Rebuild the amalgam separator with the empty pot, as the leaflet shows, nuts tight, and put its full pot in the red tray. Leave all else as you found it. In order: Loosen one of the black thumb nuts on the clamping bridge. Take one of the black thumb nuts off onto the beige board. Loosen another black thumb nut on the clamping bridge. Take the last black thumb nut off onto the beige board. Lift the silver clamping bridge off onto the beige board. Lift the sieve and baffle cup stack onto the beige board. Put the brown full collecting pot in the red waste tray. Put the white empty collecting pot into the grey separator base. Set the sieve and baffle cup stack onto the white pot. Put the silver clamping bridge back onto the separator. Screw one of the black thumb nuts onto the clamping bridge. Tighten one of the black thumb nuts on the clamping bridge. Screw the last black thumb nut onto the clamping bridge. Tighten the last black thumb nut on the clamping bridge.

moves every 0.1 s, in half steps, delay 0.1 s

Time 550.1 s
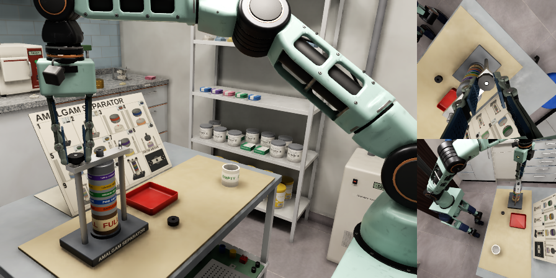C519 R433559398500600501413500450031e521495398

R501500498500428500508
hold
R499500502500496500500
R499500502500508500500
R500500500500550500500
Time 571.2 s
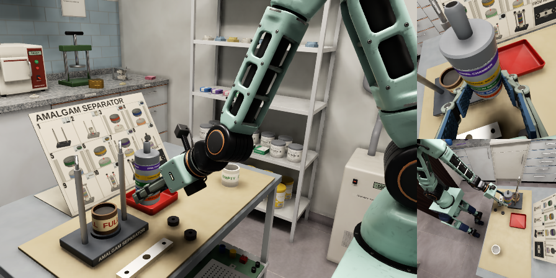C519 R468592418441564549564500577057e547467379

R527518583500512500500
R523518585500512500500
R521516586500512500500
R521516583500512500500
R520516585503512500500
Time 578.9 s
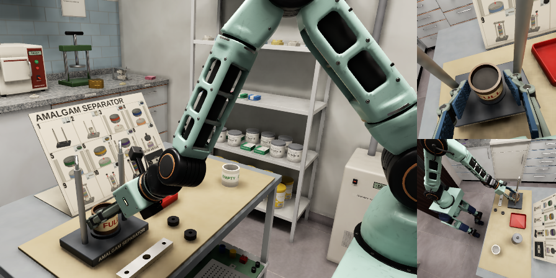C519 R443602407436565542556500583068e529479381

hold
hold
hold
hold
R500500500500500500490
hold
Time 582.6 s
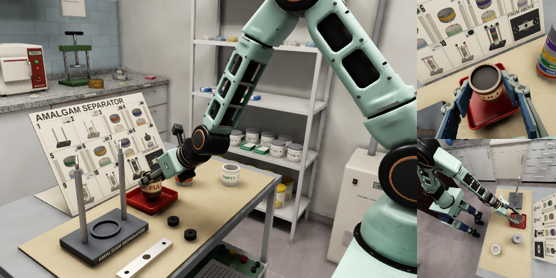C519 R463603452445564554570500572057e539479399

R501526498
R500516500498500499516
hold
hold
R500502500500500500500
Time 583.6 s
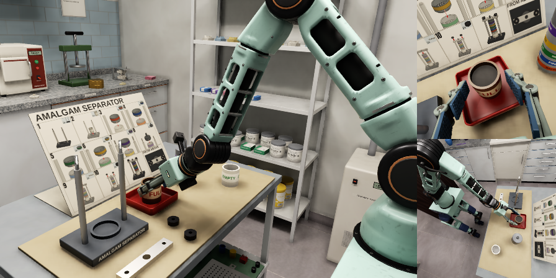C519 R465606451445565553570500572073e537482402

R558472494500510500500
R580482520500516500500
R600490543500522500500
R612494556500526500500
R618494558500528500500
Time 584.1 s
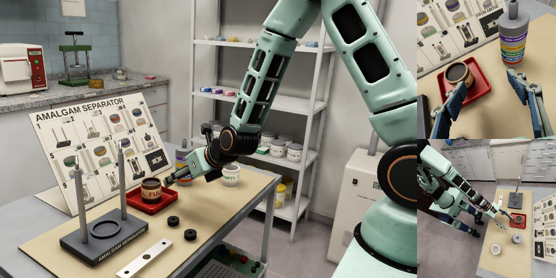C519 R486600454453565560579500561080e546474398

R623494560500530500500
R621492558500528500500
R615494556501526498500e539490512
R603494551501526498500e535492511
R578496538500520500500
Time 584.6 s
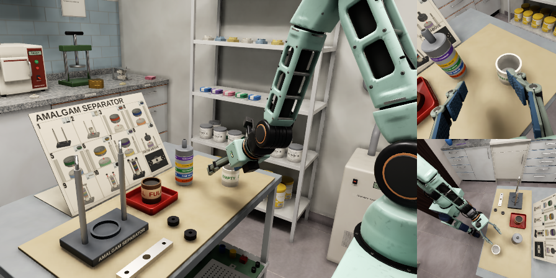C519 R518599470469564570592500540080e557470400

R552496526500514500500
R525498511
R507500504
hold
hold
R491514508
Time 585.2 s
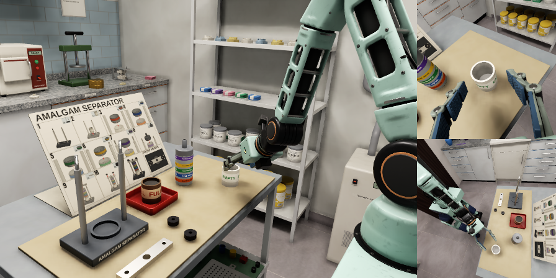C519 R528598474475564572595500532080e561469402

R482528519
R480538530
R484536534
R488532532
R489524528
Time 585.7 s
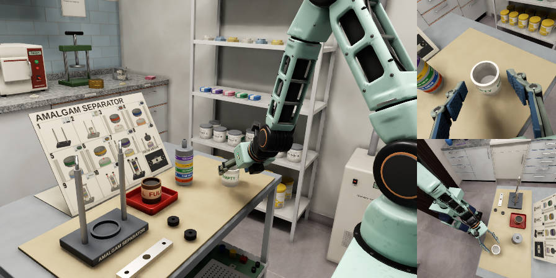C519 R524605480476564573595500532080e556476409

R494514516
hold
hold
R501498498500500500471
R500500500
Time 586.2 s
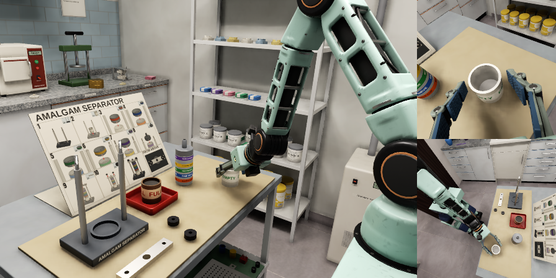C519 R523608484476564573595500532080e555479413

hold
hold
hold
hold
hold
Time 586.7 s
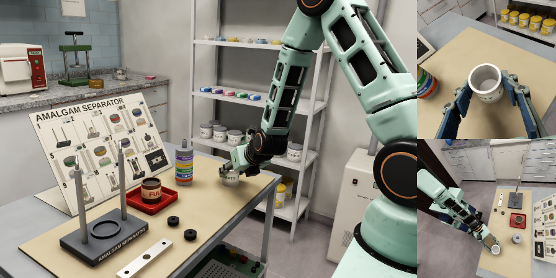C519 R523608484476564573595500532056e555479413

R500500500500500500492
hold
hold
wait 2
R495484493
R487470484
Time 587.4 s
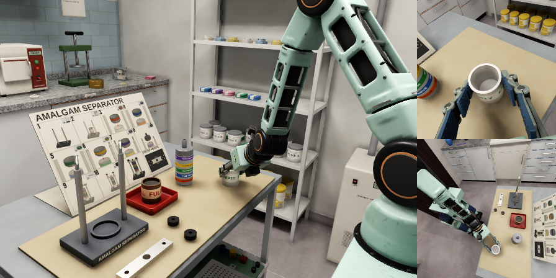C519 R523608484476564573595500532056e555479413

R469472463500496500500
R450480442501494498500
R434484420501492498500
R424484407500490500500
R423486403500486500500
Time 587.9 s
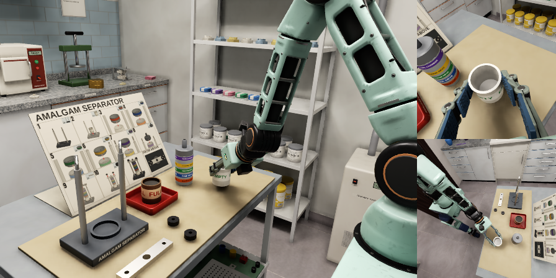C519 R512602471473564572593500536056e551474402

R419488400500482500500
R421488399500478500500
R424490398499476502500
R425492400499474502500e491494471
R424492398500472500500e491496474
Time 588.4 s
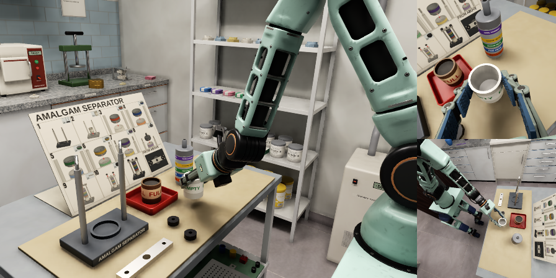C519 R491599444461564566586500551056e545471389

R424492398500470500500
R424492398500470500500
R425492397500470500500
R425494400499472502500
R428494405497474500500
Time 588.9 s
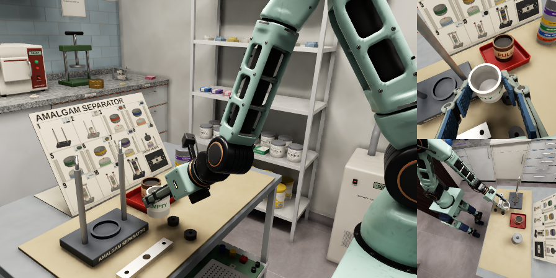C519 R470597417445564554570499572056e542470381

R433496422498478499500
R438500455497484497500
R441506492494490495500
R446508517494494492500
R453508528495498493500
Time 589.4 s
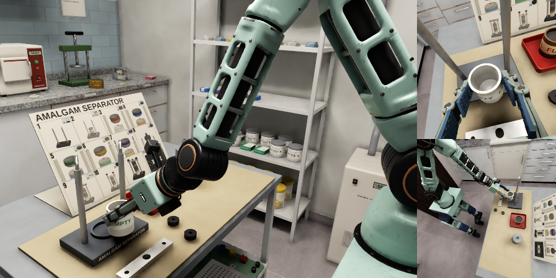C519 R452597401439567542556500583056e537473378

R461508527497500495500
R468506522497500495500
R481502513
hold
hold
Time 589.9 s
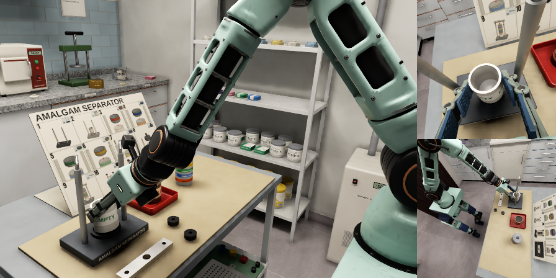C519 R443598407442572539555500583056e533476379

hold
hold
R499502502
R500504503
R500506503
R499508502
